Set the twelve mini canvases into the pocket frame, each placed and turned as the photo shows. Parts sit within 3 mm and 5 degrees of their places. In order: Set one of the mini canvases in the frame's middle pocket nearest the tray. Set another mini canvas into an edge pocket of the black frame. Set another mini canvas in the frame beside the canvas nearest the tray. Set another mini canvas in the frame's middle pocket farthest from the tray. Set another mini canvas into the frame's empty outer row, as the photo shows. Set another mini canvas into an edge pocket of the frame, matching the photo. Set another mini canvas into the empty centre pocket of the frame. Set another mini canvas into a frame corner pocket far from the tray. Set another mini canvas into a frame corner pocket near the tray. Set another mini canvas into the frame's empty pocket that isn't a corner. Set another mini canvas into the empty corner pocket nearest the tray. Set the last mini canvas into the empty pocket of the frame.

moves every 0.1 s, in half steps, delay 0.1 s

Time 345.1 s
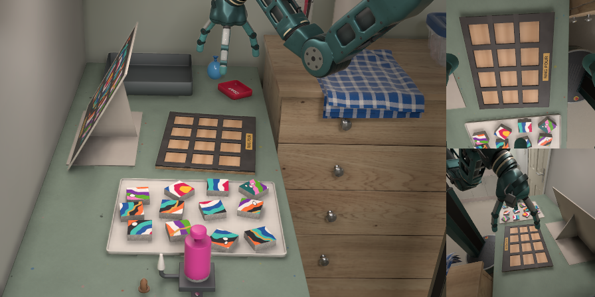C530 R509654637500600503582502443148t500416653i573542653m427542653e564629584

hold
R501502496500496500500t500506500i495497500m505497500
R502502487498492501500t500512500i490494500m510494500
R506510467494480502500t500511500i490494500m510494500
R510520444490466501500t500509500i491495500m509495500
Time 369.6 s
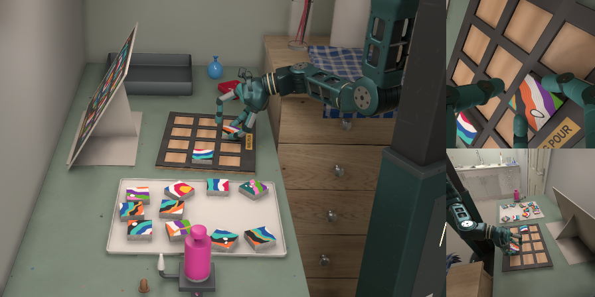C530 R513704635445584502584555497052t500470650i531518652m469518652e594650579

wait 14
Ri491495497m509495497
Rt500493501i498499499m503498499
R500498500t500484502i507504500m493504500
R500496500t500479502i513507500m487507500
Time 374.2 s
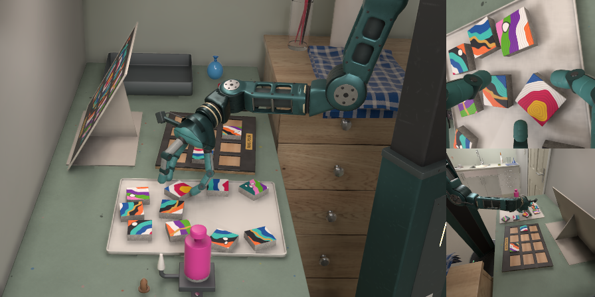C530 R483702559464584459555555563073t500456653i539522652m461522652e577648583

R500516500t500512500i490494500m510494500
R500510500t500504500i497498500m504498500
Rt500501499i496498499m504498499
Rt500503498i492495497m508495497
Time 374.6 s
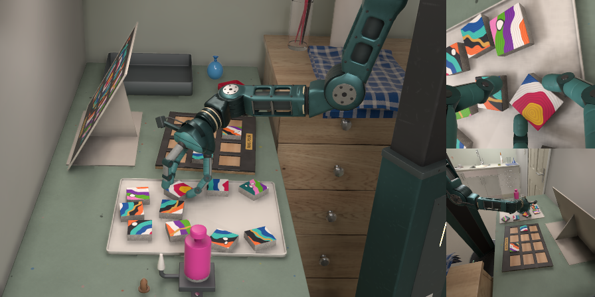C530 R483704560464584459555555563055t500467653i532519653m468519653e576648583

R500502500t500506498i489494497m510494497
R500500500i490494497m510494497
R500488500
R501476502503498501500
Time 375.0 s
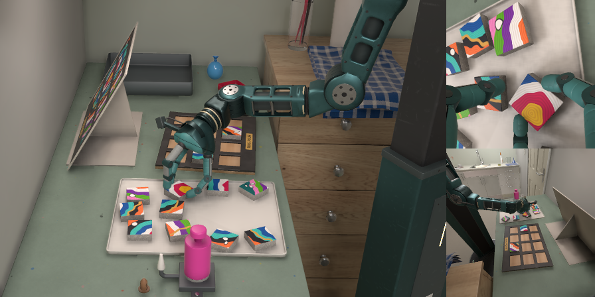C530 R483704560464584459556554563051t500472651i531518652m468518652e576648583

R503468510512484505500
R507466521525466511500
R507470536539444517500
R510476545550428518500
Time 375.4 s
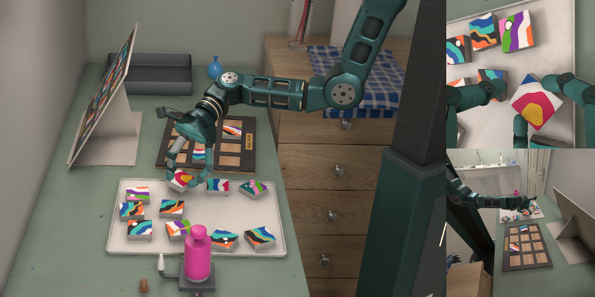C530 R484698563465586464541549577051t500472650i531518652m468518652e576648584

R510480551555420520500
R512484551555418522500
R514488550557420528500
R513490548558422536500
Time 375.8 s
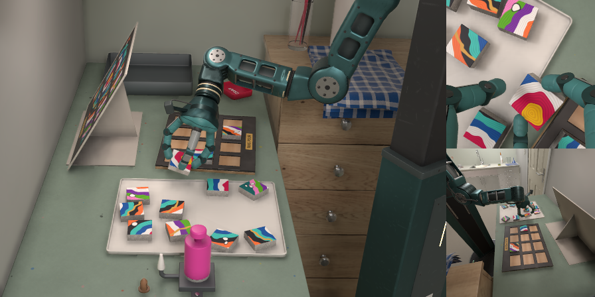C530 R487695573467592480486516598050t500472650i531518652m468518652e568646586

R515492548561424539500
R516494545564428536500
R516496545572430528500
R514496544576434520500
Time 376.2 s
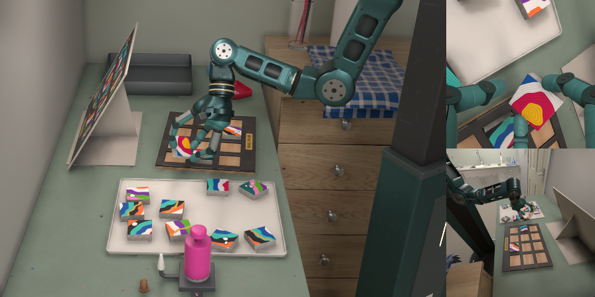C530 R489693584448586497440467573050t500472650i531518652m468518652e571647585

R512498544578436509500
R510498545581436497500
R511498547581438485500
R511500547578440473500
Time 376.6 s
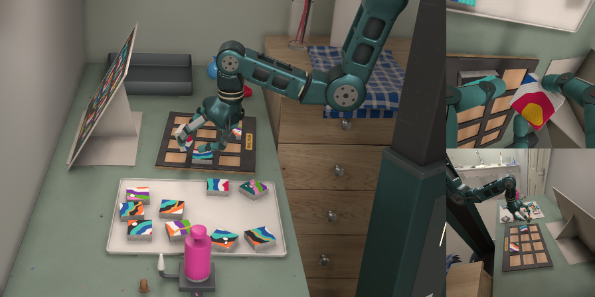C530 R491692594441579517421439512050t500472650i531518652m468518652e576648582

R510500545574442464500
R508500546571442454500
R506502544564442444500
R506504544555444434500
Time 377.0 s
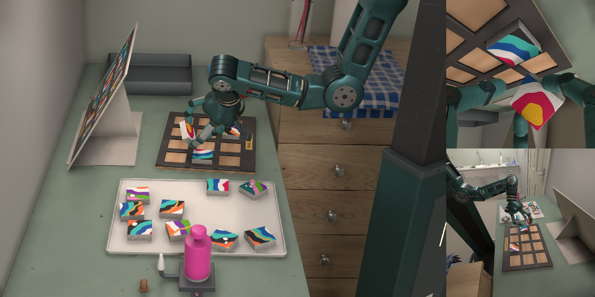C530 R494692604452580535417472452050t500472650i531518652m468518652e573647579

R505504542543446425500
R505506542535446418500
R505508542526446416500
R507510542519446422500
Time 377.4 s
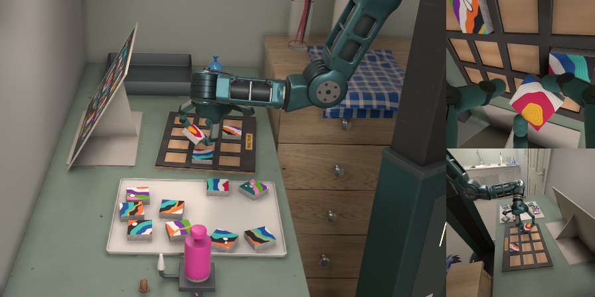C530 R496694613482587546444530422050t500472650i531518652m468518652e564644578

R508512537515450436500
R508514531512456452500
R509516520510468472500
R506516511506482486500
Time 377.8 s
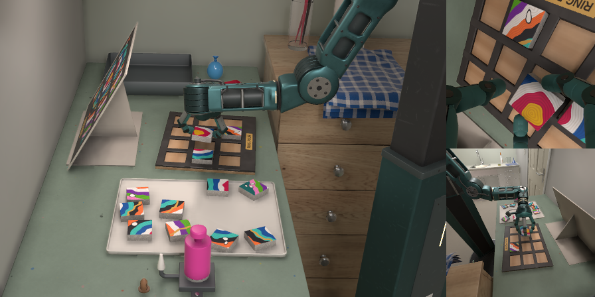C530 R498696620502585553490553416050t500472650i531518652m468518652e559643578

R501510504503492495500
R498504501
hold
hold
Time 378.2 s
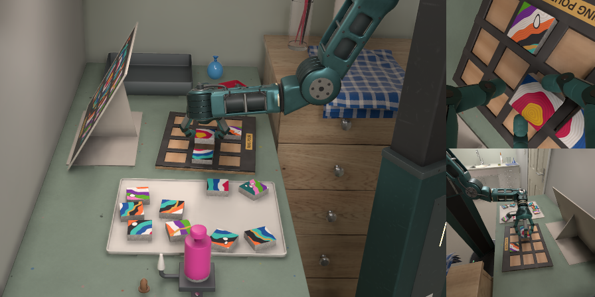C530 R498698621502584555497555416050t500472650i531518652m468518652e560643578

hold
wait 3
R499508498
R499516498
R499520498
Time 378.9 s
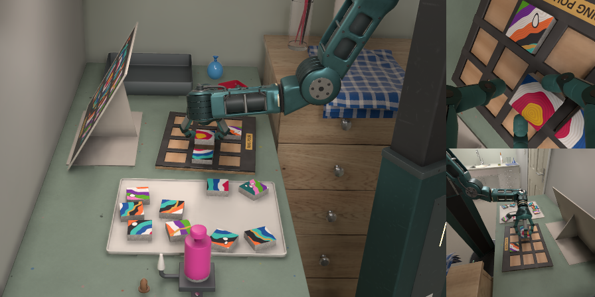C530 R498699621502584554497555416050t500472650i531518652m468518652e560643578

R500518500
R500516500
R500512500
R500508500
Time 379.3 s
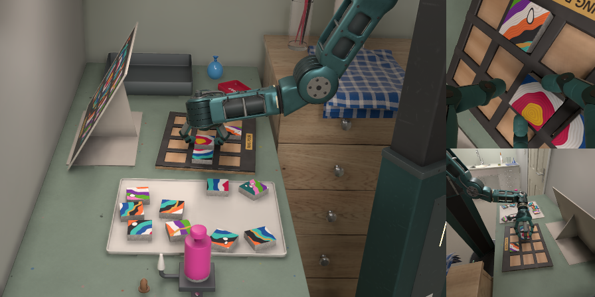C530 R498703621502584555497555416050t500472650i531518652m468518652e559642578

hold
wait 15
Rt500498500i492495498m508495498
R500498500t500490501i500500499m501500499
Rt500481502i509505500m491505500
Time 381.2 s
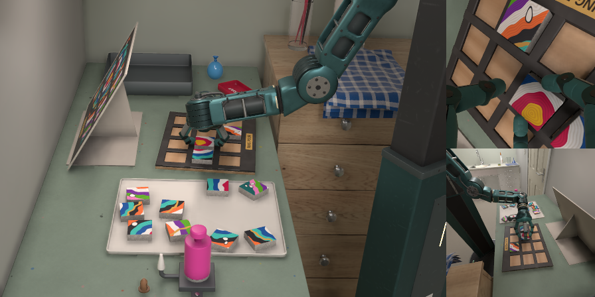C530 R498703621502584554497554416051t500471651i531518652m468518652e558642578

R500496500t500479502i513507501m487507501
R500492500i513507501m487507501
R500486500m492505500
R500482500i503502500m497502500
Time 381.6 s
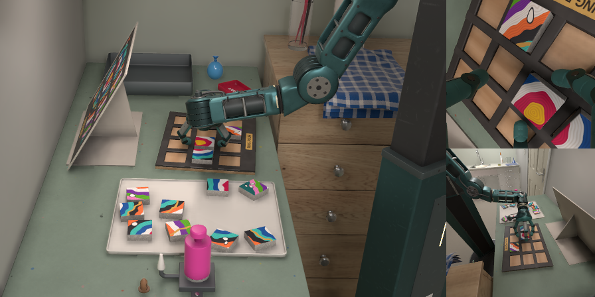C530 R498702621502584554497554416084t500449653i544525653m456525653e559642578

R500478500
R498478494497498499500
R493478485492494496500m501500500
R480478462482484489500
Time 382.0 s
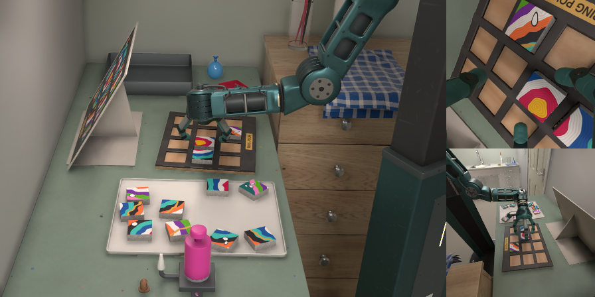C530 R498698620502585553498553415088t500448653i545526653m455526653e560643578

R466480439469472483500
R450480415455458479500
R442484397447446479500
R436488384442438483500
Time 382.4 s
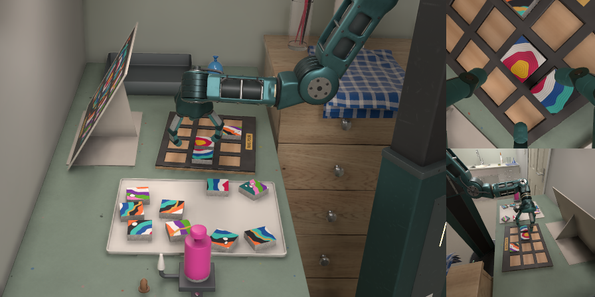C530 R490694606504595532524530408087t500448653i545526653m455526653e558642577

R435494382439436488500
R433498381437434493500
R435504382437434499500
R436510384437438507500
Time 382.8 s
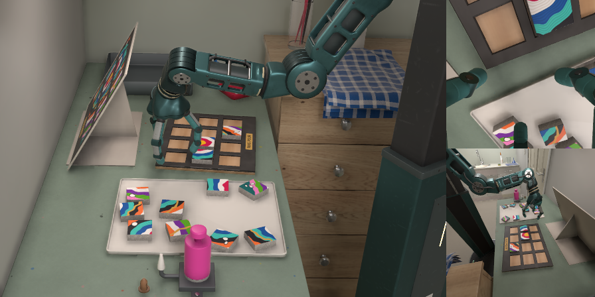C530 R477693580507599492565490425087t500448653i545526653m455526653e551639576

R440514389439442513500
R447518406447452517500
R457520425457464516500
R475522453472478511500
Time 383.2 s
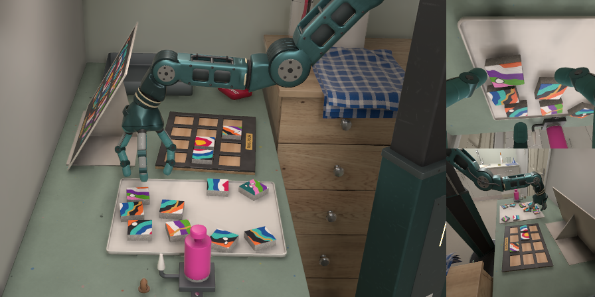C530 R465696557509590458589474463087t500448653i545526653m455526653e542633578

R486518477483490507500
R496514493
R499506498
R502502499500500500500
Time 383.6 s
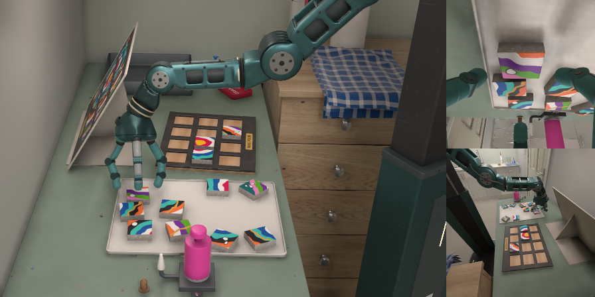C530 R462699552509586449593474473087t500448653i545526653m455526653e538629579

hold
hold
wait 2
R501510502t500506500i495497500m505497500
R501518502t500511500i491495500m510494500
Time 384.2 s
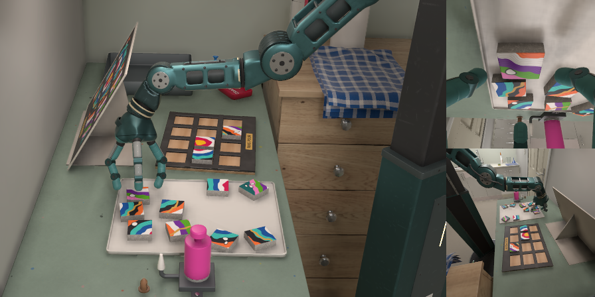C530 R462699552509586449593474473087t500448653i545526653m455526653e538629579

R500524500t500512500i490494500m510494500
R498522501t500512500i489494500m511494500
R500516500t500513500i489494500m511494500
R500510500t500502499i498499499m502499499
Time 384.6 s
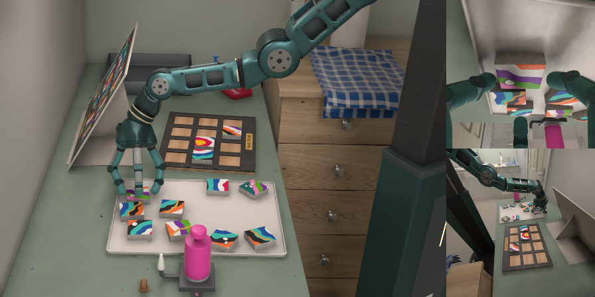C530 R463703552509586449593474473064t500461653i535520653m465520653e536628579

Rt500504498i494497498m505497498
Rt500506497i489494496m507496497
Rt500509498i488493497m510495497
R500498500
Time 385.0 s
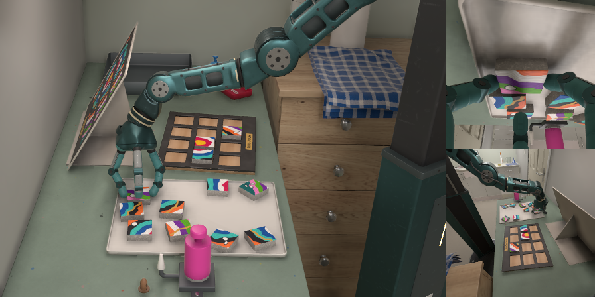C530 R463705552509586449593474473055t500464652i533519652m471517652e535627579

R500488500t500510498i488493497
R501478502502502499500
R507468517505514496500
R516466537512532492500
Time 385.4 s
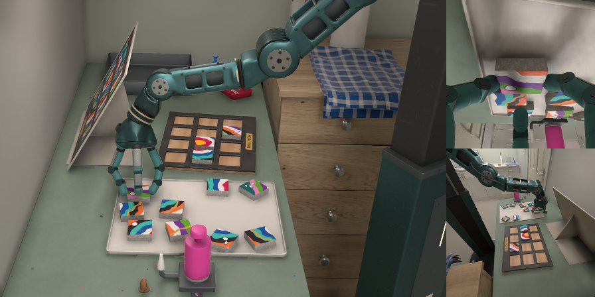C530 R462703552509586449593474472048t500465652i532519652m479512649e537628578

R526468563519556488500
R532474582524574484500
R539478595527588485500
R538482599527594487500
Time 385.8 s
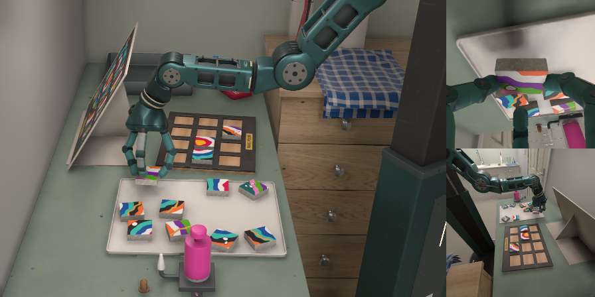C530 R467696564499591459575473439047t500465652i532519652m479512649e547636579

R538488601526598490500
R538490601525598492500
R538492601522600495500
R538494601520600498500
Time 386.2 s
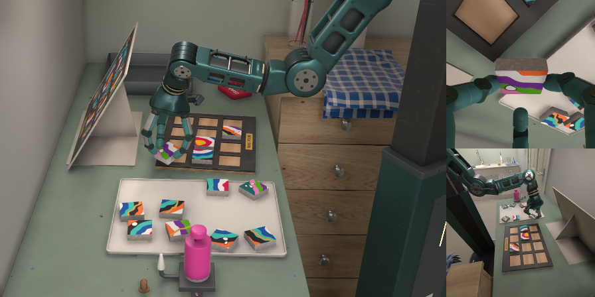C530 R474693585485597481517484403047t500465652i532519652m479512649e552639580

R538496601520600504500
R538498599520598510500
R537500597519596521500
R537500597520594529500
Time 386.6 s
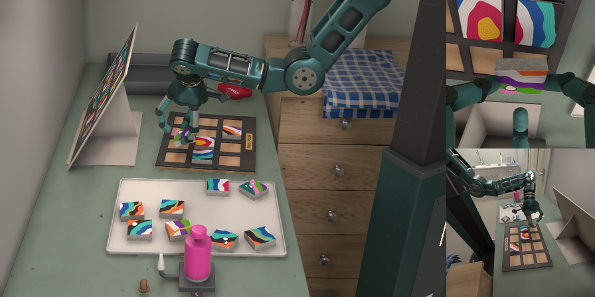C530 R482692606477597509449496414047t500465652i532519652m479512649e552639582

R539502597518592536500
R537504597517590539500
R538508599512590538500
R535510602509592535500
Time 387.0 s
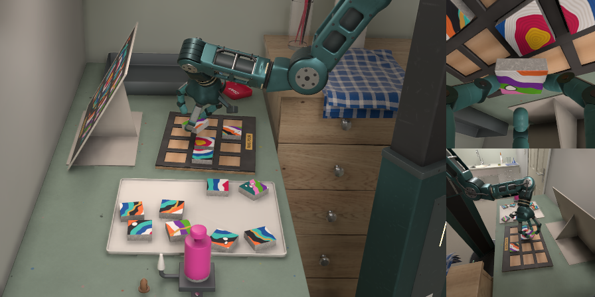C530 R489693627470587538409485462047t500465652i532519652m479512649e556641587

R533512605503592529500
R532516599498588520500
R524516576491570505500
R514516552485550492500
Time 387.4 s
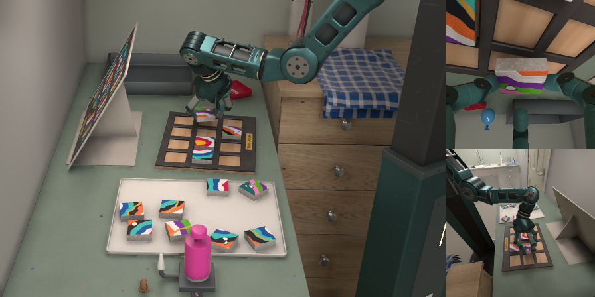C530 R497695649484581556408467522047t500465652i532519652m479512649e551637596

R507512527487528492500
R503508510492512494500
R502506499497502497500
hold
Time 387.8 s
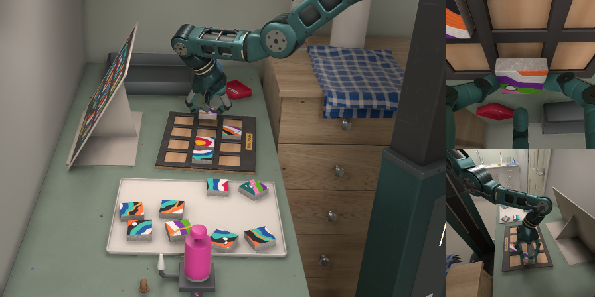C530 R499698656501586552415473546047t500465652i532519652m479512649e541627606

hold
R502508499
R501518497
R501522497
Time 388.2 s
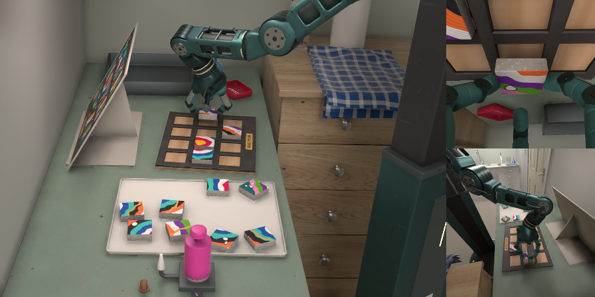C530 R499699656502586551415474546047t500465652i532519652m479512649e540626606

R501518497
R501514497
R500510500
R498506501
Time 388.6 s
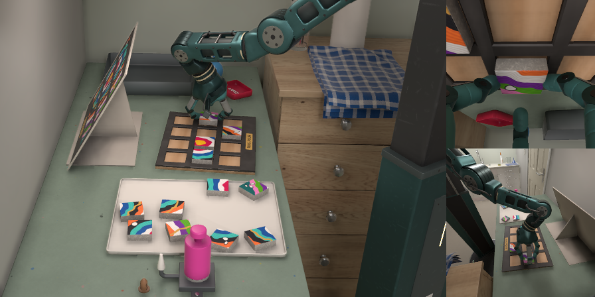C530 R500703655502586552415474546047t500465652i532519652m479512649e539625606

hold
R500500500
hold
Rt500507498i491495497
Rt500502499i497498499
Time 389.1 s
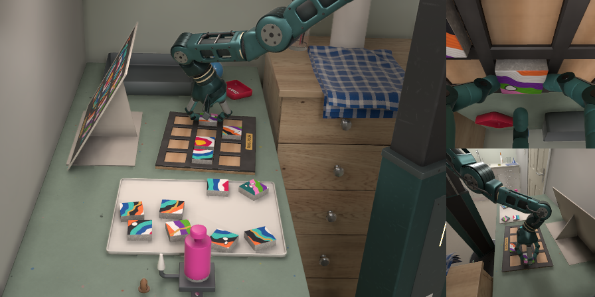C530 R500703655502586551415474546047t500465652i532519652m479512649e539624607

Rt500499500i501500500
R500498500t500499500m499501500
R500496500t500498500i501501500m498501500
R500492500t500498500i502501500m497502500
R500486500t500495500i505503500m492505501
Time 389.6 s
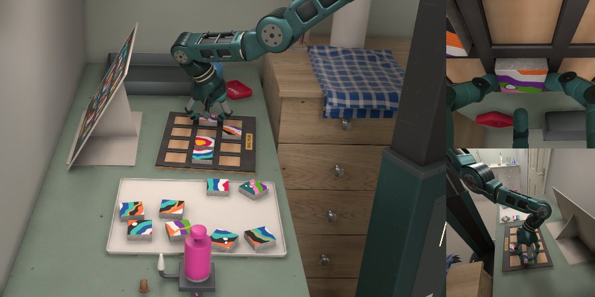C530 R500703655502586551415474546052t500462652i534520653m478513649e539625607

R500480500t500490500i509505500m484509502
R500478500t500487500i511506500m481511503
R502482499i507504500m484509502
R501486497503500503500t500495500
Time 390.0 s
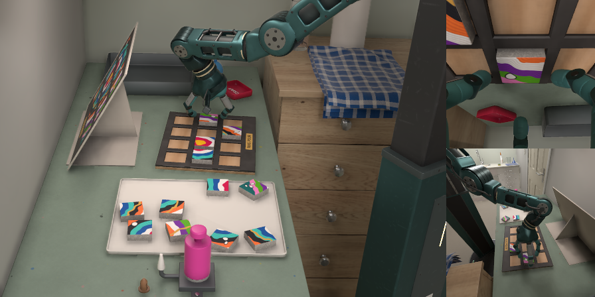C530 R500699655501586551415474546078t500451653i543525653m462522652e541626606

R501488491508498512500
R502488480512496524500
R508484458511496534500
R510480438507498542500
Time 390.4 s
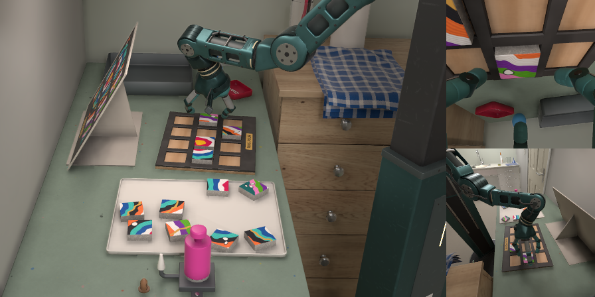C530 R500696653491582556418462543086t500448653i545526653m456525652e548633602

R511478415498498547500
R510480392485500551500
R510486379474500550500
R508490374466500546500
